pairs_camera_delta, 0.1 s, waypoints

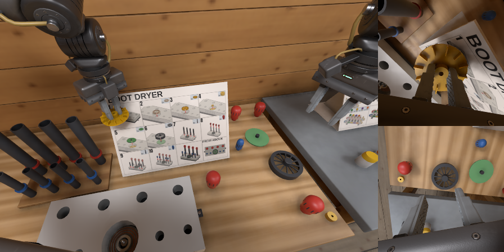R 326 -30 401, 0 69 72, -52 -62 59, 44. L -226 -40 494, -1 69 72, 63 -55 54, 20. Base. Camera 578, 0 -69 -73

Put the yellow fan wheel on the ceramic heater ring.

R: position x=-2 y=+0 z=-1 rotation rx=+0.7 ry=-0.1 rz=-0.5 | L: position x=+9 y=+13 z=+19 rotation rx=+0.2 ry=+1.4 rz=+0.5 grip=-20 | base forward=+0 left=+0 turn_left=-0.1
